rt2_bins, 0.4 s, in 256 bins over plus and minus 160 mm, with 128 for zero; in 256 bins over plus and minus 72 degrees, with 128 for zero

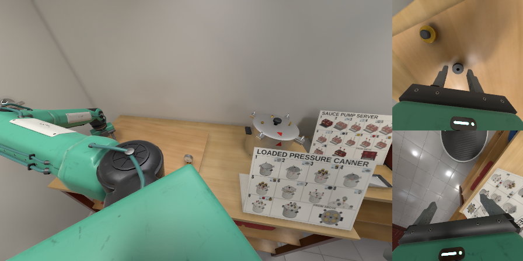R 397 -148 1146, 0 0 -100, 0 100 0, 110. L -50 854 848, 0 0 -100, 98 20 0, 48. Base. Head 57 41. Camera 97 73 1454, 41 63 -66, 84 -54 0

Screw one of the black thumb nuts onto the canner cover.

0 128 128 128 128 128 128 0 128 128 117 128 128 128 145 128 128 128 128 128
